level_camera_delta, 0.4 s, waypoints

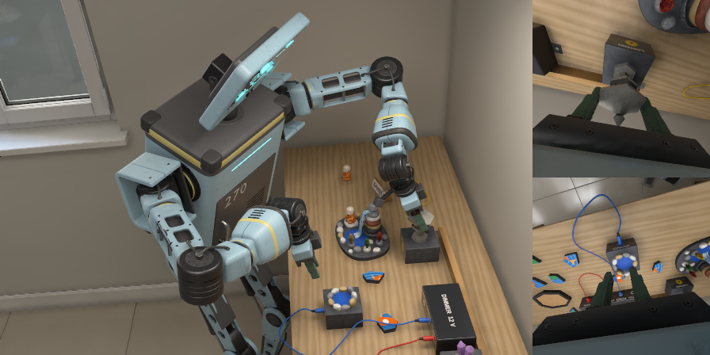R 5 1203 1191, 26 97 0, -1 0 100, 30. L 327 1261 1422, 39 92 0, -1 0 100, 67. Base. Camera 1398, -6 60 80, 99 10 0

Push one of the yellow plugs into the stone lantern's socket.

R500499500 L501496498500499500490 B500500500
